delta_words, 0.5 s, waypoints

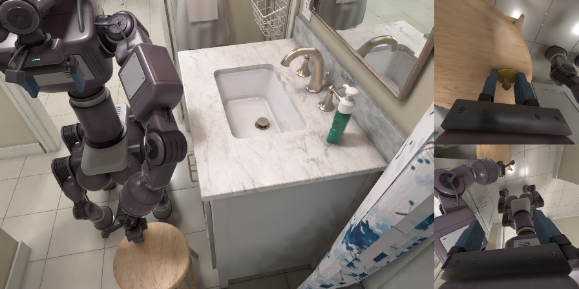R -387 393 563, 0 100 0, -98 0 -18, 94. L -342 1068 516, 1 100 -1, -22 1 98, 34. Camera 1539, -2 73 68, 100 3 0

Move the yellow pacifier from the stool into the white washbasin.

R right 0 L down 3 tipaway 0 close 22
